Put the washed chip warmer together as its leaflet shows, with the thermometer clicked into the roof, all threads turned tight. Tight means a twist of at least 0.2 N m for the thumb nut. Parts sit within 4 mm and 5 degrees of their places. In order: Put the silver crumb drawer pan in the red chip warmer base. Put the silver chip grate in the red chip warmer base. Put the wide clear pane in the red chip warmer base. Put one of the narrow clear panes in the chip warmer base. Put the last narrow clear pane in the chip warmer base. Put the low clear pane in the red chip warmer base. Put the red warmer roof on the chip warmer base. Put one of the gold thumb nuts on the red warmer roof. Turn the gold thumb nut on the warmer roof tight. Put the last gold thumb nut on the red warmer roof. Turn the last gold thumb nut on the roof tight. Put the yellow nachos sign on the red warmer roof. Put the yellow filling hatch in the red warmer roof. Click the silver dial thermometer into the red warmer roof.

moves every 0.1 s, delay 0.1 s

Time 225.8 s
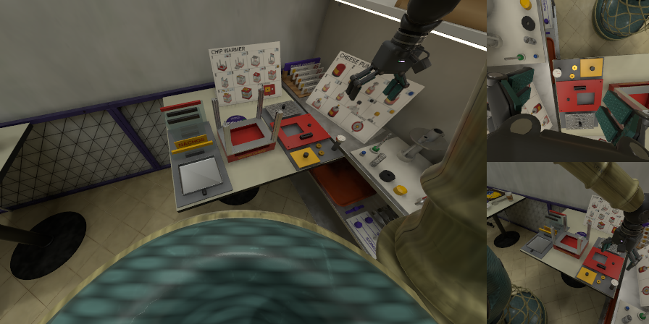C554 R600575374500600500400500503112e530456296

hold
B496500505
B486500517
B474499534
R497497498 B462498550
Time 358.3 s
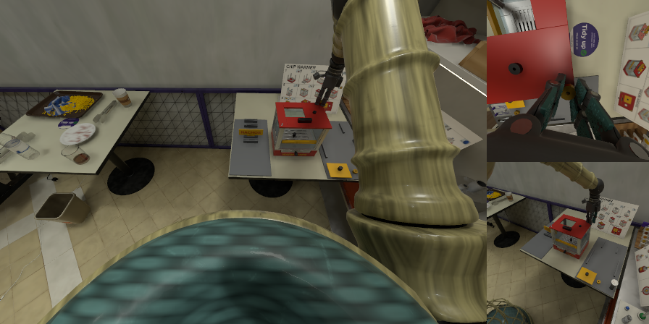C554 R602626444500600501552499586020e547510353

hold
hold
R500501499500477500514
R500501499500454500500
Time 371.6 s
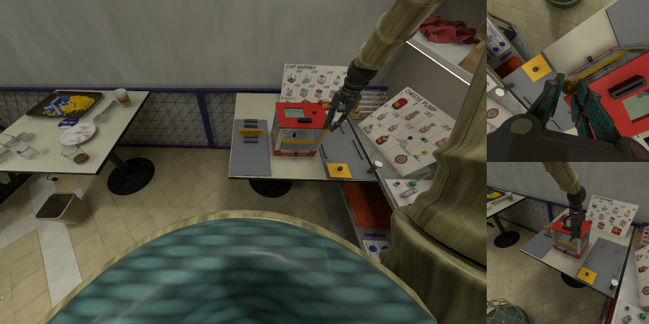C554 R588618394501600500429501571023e561470320

R451489518500482501500
R451491518500482501500
R451493518500482501500
R452496518500482500500
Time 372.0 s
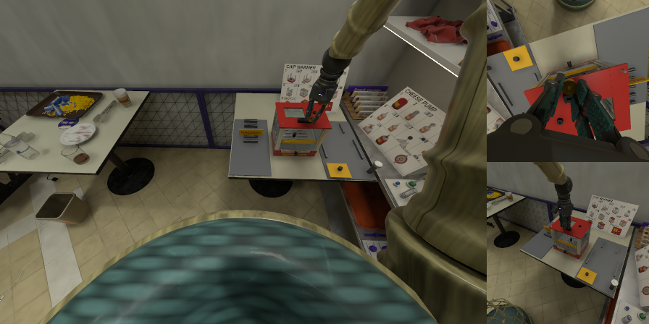C554 R567614403501600499413501549023e553470320

R452500518500482500500
R456503516501483501500
R462507513500485501500
R472512510500489501500
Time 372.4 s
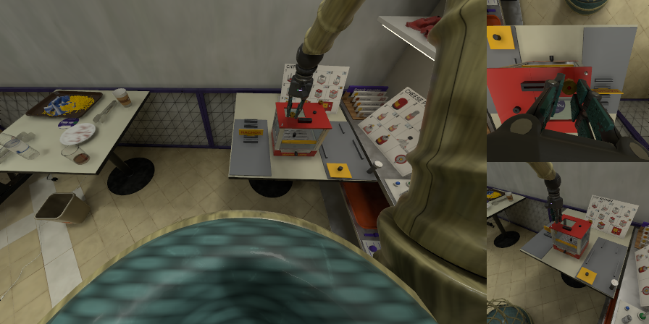C554 R551615409501600500404501529023e547473324

R482515507500493500500
R491510503
hold
hold
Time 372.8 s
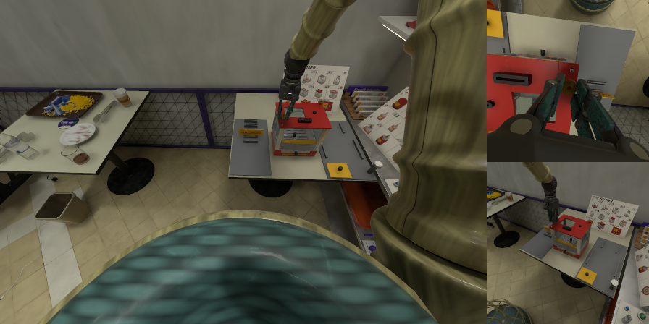C554 R546620411501600500403501523023e545476327

hold
hold
R500500501
hold
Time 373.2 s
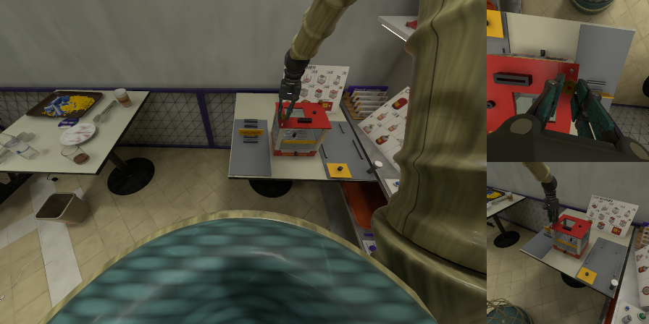C554 R546620411501600500403501523023e545476327

hold
R498501491
R496504484501500501500
R497505487
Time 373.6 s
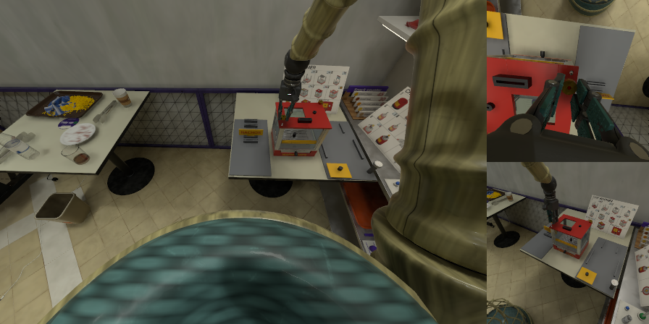C554 R545621407500600501403500523023e545474325

R499506493
R499505498
hold
hold
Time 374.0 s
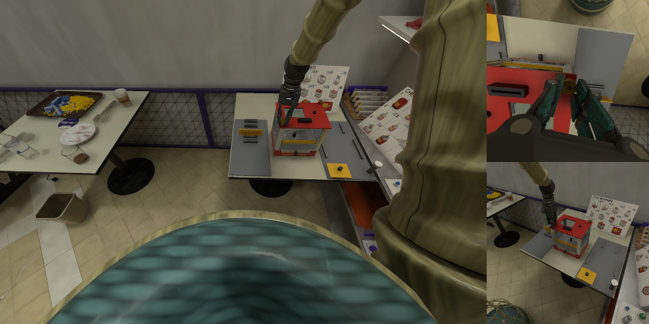C554 R545622406500600500403500523023e545475325

R500499499
hold
hold
R500501500
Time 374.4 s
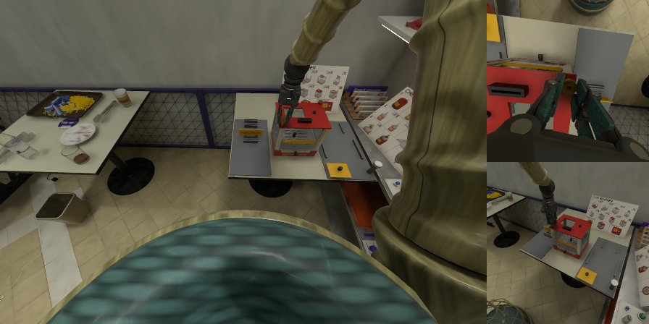C554 R545622406500600501403500523023e545475325

R500503500
R500504500
R500500500
hold
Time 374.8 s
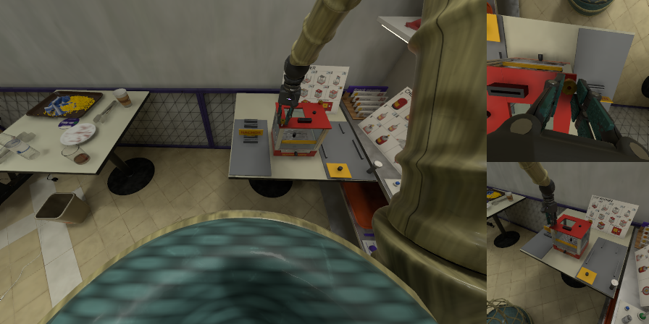C554 R545623406500600500403500523023e545475326

hold
hold
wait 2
R499500500
R498501500500500499500
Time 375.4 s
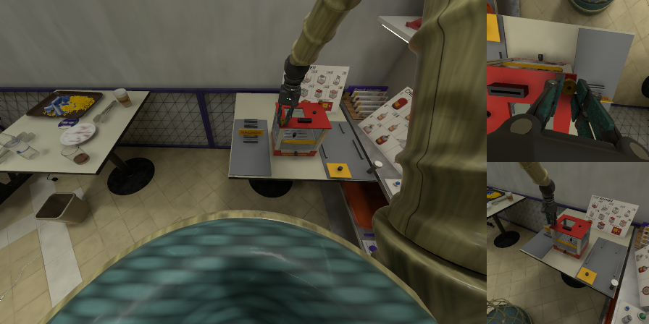C554 R545623406500600501403500523023e545475326

R498502499
hold
R500502498
hold
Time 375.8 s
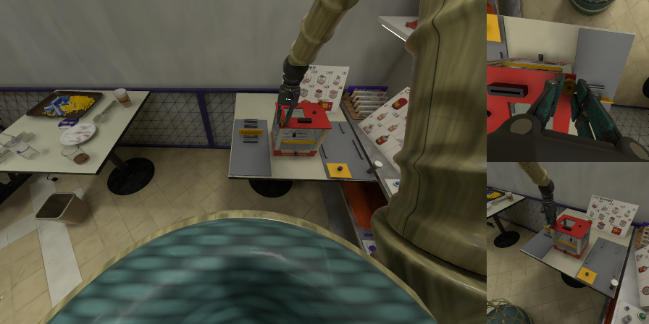C554 R544623406501600501403500523023e544475326

R501502499
R502502500
hold
R501502501
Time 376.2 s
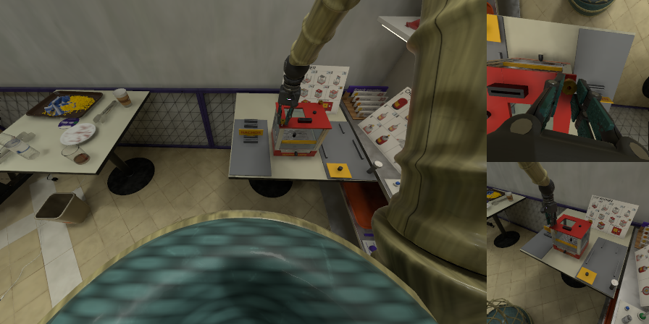C554 R545623406500600500403500523023e545475326

R500502502
R499502502
hold
R499502501
